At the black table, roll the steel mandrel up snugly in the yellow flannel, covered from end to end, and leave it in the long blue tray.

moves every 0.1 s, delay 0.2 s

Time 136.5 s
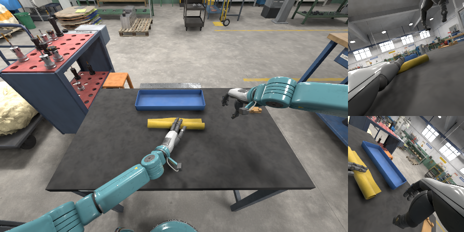C549 R560608351498599510472490595056t515511625i521582626m504582625e620541276 L509650340546580540496546412031t555396574i527357597m505345600e431610255 E501549

L500501525e508492520
L500498522
L500487513
L500477501m500500501
L499478482m501498499
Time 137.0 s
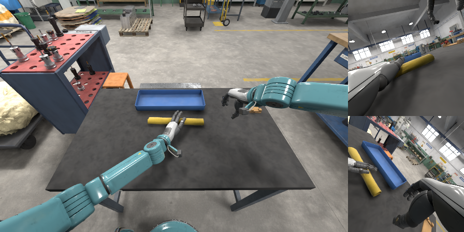C549 R560608351498599510472490595056t515511625i521582626m504582625e620541275 L509649352546580539496546411029t555396574i527357597m503349604e434607264 E501549

L499487468m502498498
L500495467
L500498474e491505484
L500499485
hold
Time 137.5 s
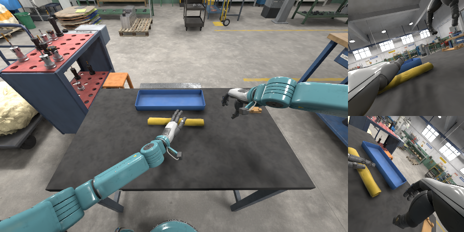C549 R560608351498599510472490595056t515511625i521582626m504582625e620541276 L509641342546580539496546411030t555396574i527357597m504347603e427609257 E501549

hold
hold
L500507495
L499514490500499500500
L500519493
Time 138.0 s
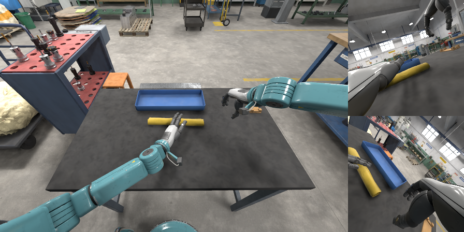C549 R560608351498599510472490595056t515511625i521582626m504582625e620541275 L508642338546580539496546411030t555396574i527356597m504347602e426609256 E501549

L500518501
L500513512
L500508520
L500506525m498503504
L501504525
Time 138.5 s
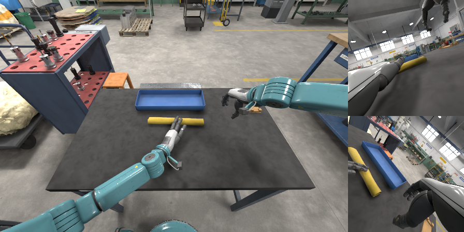C549 R560608351498599510472490595056t515511625i521582626m504582625e620541276 L508649341546580540496546411031t555396574i527357597m506344599e430610254 E501549

L500504525m497504505e507492521
L500502524m497505506
L499492517m496506507
L499481508
L496471502
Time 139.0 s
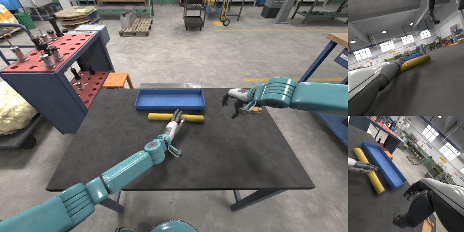C549 R560608351498599510472490595056t515511625i521582626m504582625e620541275 L509649352545580540496546411030t555396574i527356597m504347602e434607263 E501549

L493467499m501499499
L487462498m502498497
L483460497e470486510
L485465497m501498498
L489475498
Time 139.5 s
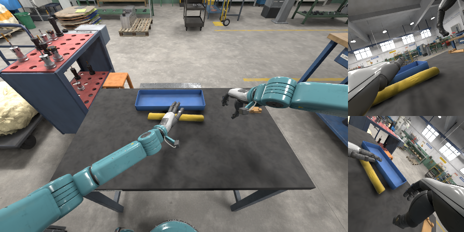C549 R560608351498599510472490595056t515511625i521582626m504582625e620541275 L504631352545580539497546411029t555396574i527356597m504348603e422602268 E501549

L495488499
L498496500
hold
hold
hold
Lt503502501i499502502m500502502
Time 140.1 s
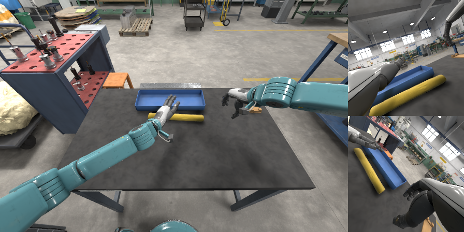C549 R560608351498599510472490595056t515511625i521582626m504582625e620541276 L501624352546580539497546411030t555396574i527357597m504346602e418599269 E501549

Lt519519512i496510511m499523517
Lt522547530i492518517m499570522
Lt502576545i491527521m501601490
Lt458592541i492527517m502583460
Lt445575524i496522511m503544451
Lt452546506
Lt478522497
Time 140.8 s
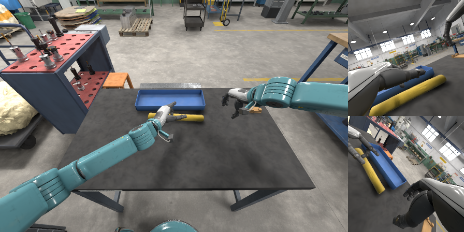C549 R560608351498599510472490595056t515511625i521582626m504582625e620541276 L501624352546580539497546411046t554479623i516386620m505451592e418599269 E501549

Lt489509497
Rt500499500i500501500 Lt495504498m500500499
Rt500494500i499507501m500489495
Rt500486500i497513500m501470479 Lt498500500
Rt500481499i495520498m502464460
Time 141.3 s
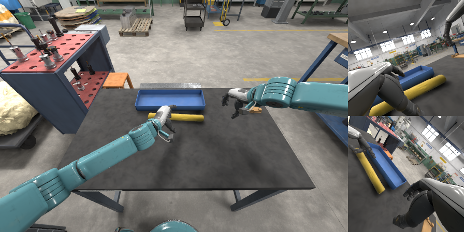C549 R560608351498599510472490595056t515511625i521583626m504582625e620541276 L501624352546580539497546411072t517512623i516395624m506457575e418599269 E501549

Rt500482498i495514498m502474456
Ri497510498m501489473
Ri499505499
Rm500500495
Ri500501500
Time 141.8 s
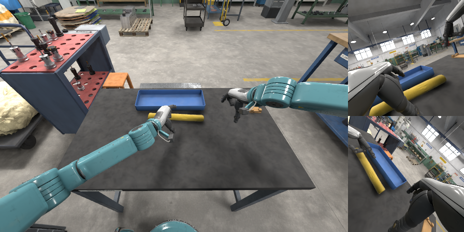C549 R560608351498599510472490595069t515489623i515604624m506543579e620541276 L501624352546580539497546411072t515512623i516395624m506456574e418599269 E501549

R499501500t500507501i500492502 L500500501t500492502i500509502
R492504503499501501500t500513501i500488502 L498500503498501502500t500487502i500515502
R483507506499503502500t500516501i500489501 L495500507495501504500t500484501i500517501
R472511509498505503500t500513500i500489500 L491500511492500507500t500488500i500513500
R465515511498506503500t500513500i500489500 L489500513491500508500t500491500i500512500
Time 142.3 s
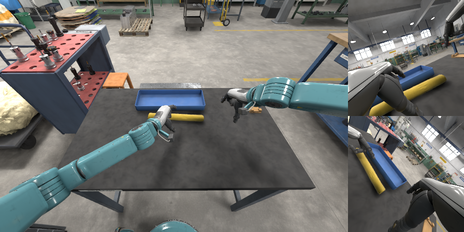C549 R558609352497600509473490596058t515497624i515596626m506544574e617542278 L500624353544581537495544410057t515503625i516406625m506456574e417597272 E501549

R459517513498507504500t500513500i500488500 L487500515489501510500t500489500i500507500
R458519514498507504500t500507500i500488500 L486501516488501510500t500489500i500505500
R457518514498507504500t500505500i500496500e463514524 L486500517488501510500i500505500
R458518513498507504500t500503500i500496500e462514521 L487501516488501510500t500496500i500508500m500500499
R460517513499507504500t500506499i500494499m501500499e463515517 L488500515489501510500t500501500i500502500m500500499
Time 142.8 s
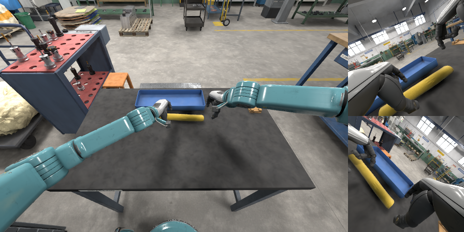C549 R538617358492599506484493599032t516514624i516580626m506544574e601550291 L493625359531593521489525404033t515486625i516420625m506456574e417586283 E501549

R463516512499506504500t500499500i500498500m501500500 L489500514490501509500t500499500i500503500
R471512509499505503500t500503500i500496500 L491500511492500507500i500498500m500500501
R480508506499504502500t500499500i500502500 L494500507495500505500m500500501
R490504503 L497500503
hold
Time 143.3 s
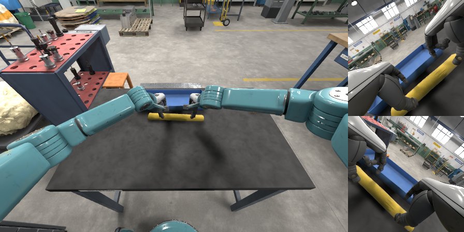C549 R520625363486599504496496600027t515517624i516575625m507544574e585556297 L487626365517599504486506401029t515484625i516424625m506456574e421578291 E501549

L500500501500500500500
hold
hold
R501509501498499501500 L500508500497499500500
R501518502496499501500 L500516500495499501500
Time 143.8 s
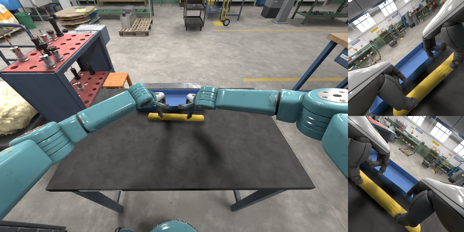C549 R518625364485599504497496600028t515517624i516577625m507544574e584556298 L487626366515599503485505401029t515484625i516423625m506456574e421578291 E501549

R501522502 L501521501
R500520501 L501520501498500500500
R500518500 L500519500e504503499
R500516500 L500516499
R500510500 L500510500
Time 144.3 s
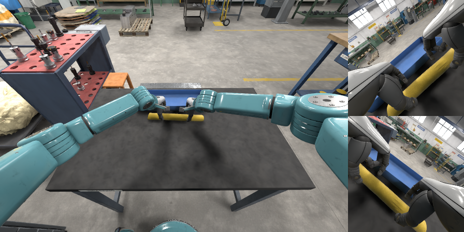C549 R518634364485599500496499600028t515517624i516577625m507544574e581561297 L487634366515599497486500401029t515484625i516423625m506456574e425580291 E501549

R500504500
hold
Rt500502500i500498500 Lt500497500i500502500
Rt500504500i500496500 Lt500495500i500505500
hold
Rt500504500i500496500 Lt500495500i500504500
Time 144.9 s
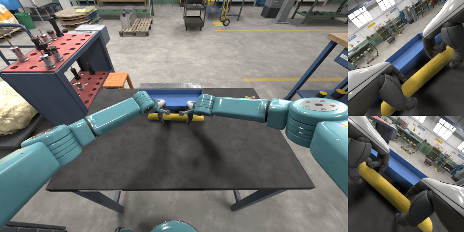C549 R518637365485599500496499600028t515517624i516576625m507544574e580562297 L487637366515599498486500401028t515483625i516424625m506456574e426580291 E501549

Ri500496500 Lt500495500i500504500
Rt500503500 Li500504500
R500501500500500500500t500504500i500496500 Lt500495500i500504500
Ri500496500 Lt500495500i500504500
Rt500504500 Lt500495500i500505500
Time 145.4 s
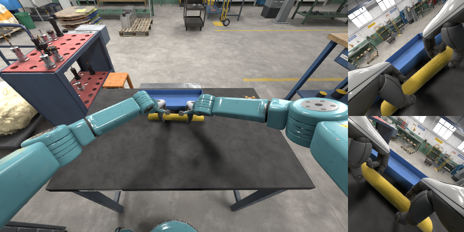C549 R518637364485599500496499600022t515520624i516571625m507544574e580562297 L487637366515599498486500401018t515476625i516430625m506456574e426580291 E501549

Rt500504500i500496500 Lt500495500
Rt500504500 Lt500494500i500505500
Rt500504500i500496500 Lt500493499i500506499
Rt500504500i500496500 Lt500492499i500507499
Rt500505500i500496500 Lt500490498i501509498m500500499
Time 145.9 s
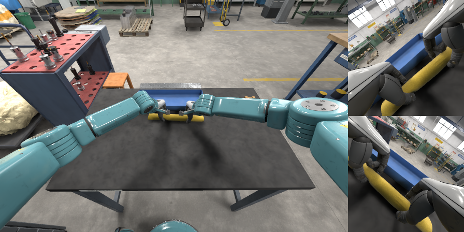C549 R518637364485599500496500600016t515524624i516566625m507544574e580562297 L487637366515599498486500401013t515472625i515433626m506456574e426580291 E501549

Ri500495500 Lt502479494i503520494m500500497
Rt499506500i500494500 Lt503469488i505530488
R501502501t500507500i501493500 Lt503467487i505532487m500500497
Rt500504499i501495499 Lm500500497
Rt501516496i503484495m500500498 Lm500500497
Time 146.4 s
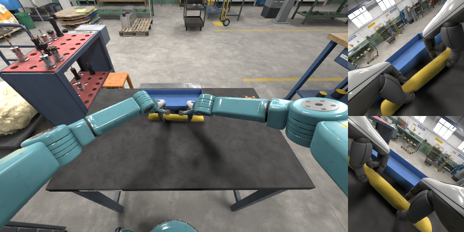C549 R518637365485599500496500600015t515524625i515564627m507544574e580562297 L487637366515599497486500401010t516470625i515433626m506456572e426580291 E501549

Rt502527491i505473489m500500497 L500500500m500500497
Rt503535488i506467486 Lm500500497
Ri506468486m500500497 Lm500500497
Rm500500497 Lt502470488m500500497
R500502500m500500497 Lm500500497
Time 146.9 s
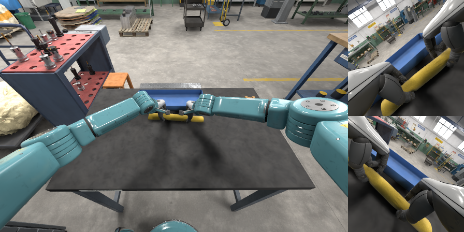C549 R518637365485599500496500600013t516525625i515562626m507544571e580562297 L487637366515599498486500401010t516469625i516433626m506456567e426580291 E501549

Rm500500497 Lm500500497
Rm500500497 Lm500499498
Rm500500497
R500501500m500500497 L500499500m500499499
R500494500501500500500m500500497 L500492501501500500500
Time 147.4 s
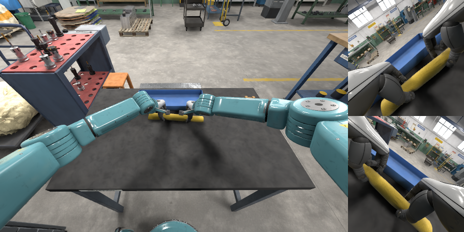C549 R518637365485599500496500600012t516525625i516562626m507544567e580562297 L487637366515599498486500401010t516469625i516433626m506455563e426580291 E501549

R500484500503500500500m500500497 L500482501503500500500
R499470501505500500500m500501498 L499470501505501500500
R499461502506499499500 L499463501506501499500
R497462511508499499500 L497462509508500499500
R495467522510498500500 L495467518509499500500
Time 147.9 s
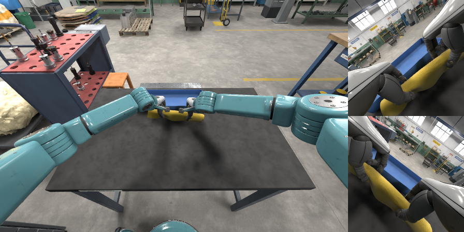C549 R518627365485599505496494600012t517526625i516562626m507545563e583558298 L486627367515599504486506401010t516469625i516434626m506455563e422578291 E501549

R491477533512497500500 L492477529511498500500
R490487540513496500500 L490487537513497499500e507495505
R489494543512496500500 L489493540513496499500e511496506
R489494543512496500500 L489494541513496500500e515496506
R489492540511498500500 L490493538512498500500e517495508
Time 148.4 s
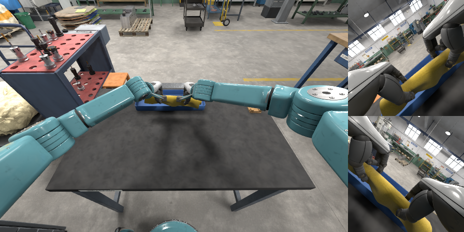C549 R514617383485596524491475596011t518527625i516562626m507545563e575556300 L482617383515596524491525404010t515469625i516434626m506455563e424575293 E501549

R490491536510499500500 L491490535510500500500
R492491528508500500500 L493490527507500500500
R495493520506500500500 L495493519505500500500
R497495511 L498495510504500500500
R499497504502499500500
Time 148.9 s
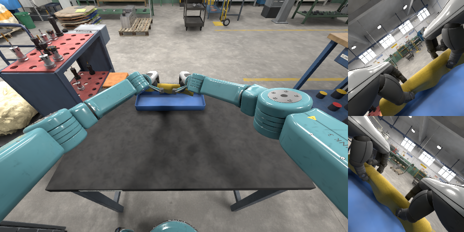C549 R510614400484591538490461591011t518527625i516561626m507545563e557559300 L478613399514591538493539408009t515469625i517435626m506455563e432571297 E501549

hold
hold
R499499499
hold
hold
R499499498 L500499499
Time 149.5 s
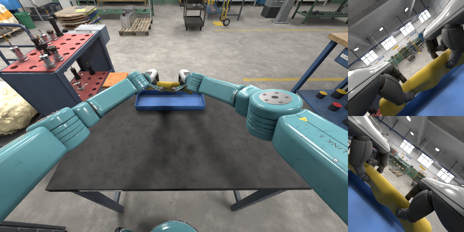C549 R509613401484591539489459591011t518527625i516561626m507545563e555559300 L478613401514591540493541409009t515469625i516435626m506455563e432571297 E501549

hold
hold
L501499499
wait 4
R499503500e500502502 L501504499e502510499
R499512500e503510504 L501512499e506527496
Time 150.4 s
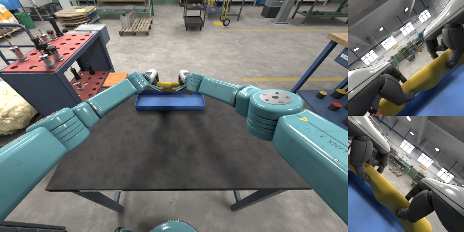C549 R509613401484591539489459591011t518527625i516561626m507545563e556559300 L477613400514591540493541409009t515469625i516435626m506455563e432571297 E501549

R499521500e506518506 L501522500499501500500e509540495
R499524500499500500500e509521507 L501525501e510544495
R499522499e512521508 L501522500e509543496
R499515499e515519509 L500515499e507540496
R499505499501499500500e512512506 L500506499501500500500e508530496
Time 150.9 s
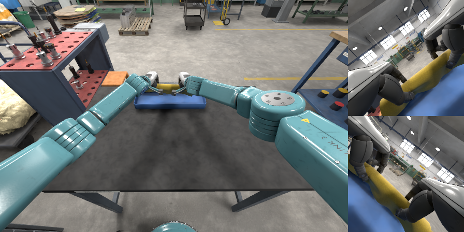C549 R509615398484591538490460591011t518527625i516561626m507545563e559561300 L478615397515591538492540408009t515469625i516435626m506455563e436582291 E501549

Re506503503 L500499499e508515496
Le505503498
hold
hold
hold
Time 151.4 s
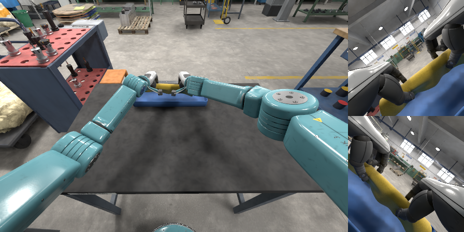C549 R509613396484591539489459591011t518527625i516561626m507545563e562559300 L477612395515591539493540409009t515469625i516435626m506455563e439585288 E501549

hold
hold
R502506498500500500500 L503507499501500501500
R504514497499501500500 L504515498500501501500
R504517494496501499500 L504518495496501500500
